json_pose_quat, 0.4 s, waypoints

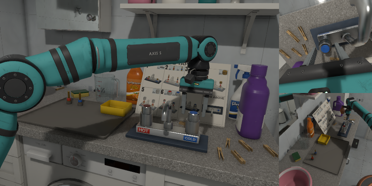R 678 -517 123, -1 0 -100, -8 100 0, 60. Camera -70 -622 381, 89 38 -26, 40 -91 4
{"arm": {"position": [0.678, -0.517, 0.123], "rotation": [0.003, 0.041, -0.999, -0.001], "gripper": 0.060}}

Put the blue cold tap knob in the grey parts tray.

{"arm": {"position": [0.678, -0.517, 0.109], "rotation": [0.002, 0.041, -0.999, 0.000]}}
